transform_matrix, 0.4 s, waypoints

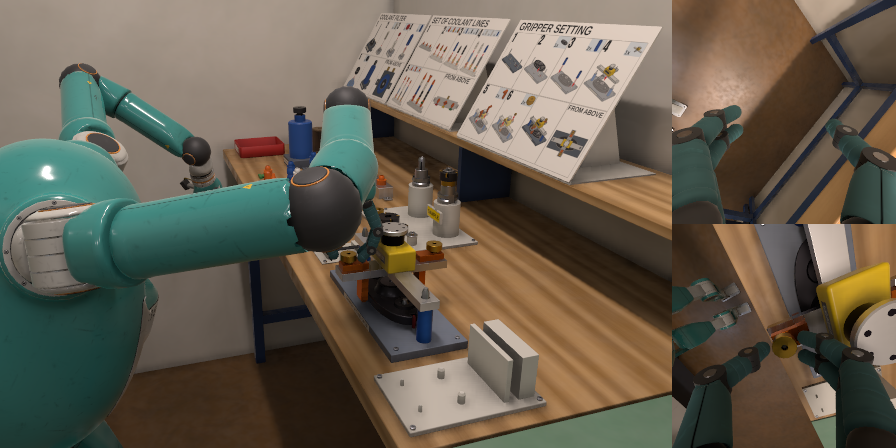R 473 -119 1023, 0 0 -100, 94 -33 0, 30, tips 0 -24 146, 12 23 146, -12 23 146. L 325 533 856, 18 30 -94, 74 58 33, 94, tips 0 56 146, 12 -54 147, -12 -55 147. Base. Camera 178 -997 1417, 28 89 -35, 95 -30 -1
right matrix: 0.331 0.944 0.000 0.473 0.944 -0.331 0.000 -0.119 0.000 0.000 -1.000 1.023; gripper: 0.030; thumb: 0.000 -0.024 0.146; index: 0.012 0.023 0.146; middle: -0.012 0.023 0.146
left matrix: -0.646 0.742 0.181 0.325 0.755 0.584 0.298 0.533 0.115 0.329 -0.937 0.856; gripper: 0.094; thumb: 0.000 0.056 0.146; index: 0.012 -0.054 0.147; middle: -0.012 -0.055 0.147
base: 0.000 0.000 0.000

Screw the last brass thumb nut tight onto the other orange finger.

right matrix: -0.594 0.805 0.002 0.473 0.805 0.594 0.001 -0.120 -0.001 0.002 -1.000 1.021; gripper: 0.031; index: 0.012 0.024 0.146
left matrix: -0.645 0.742 0.181 0.324 0.755 0.584 0.298 0.533 0.115 0.329 -0.937 0.856; thumb: 0.000 0.057 0.146
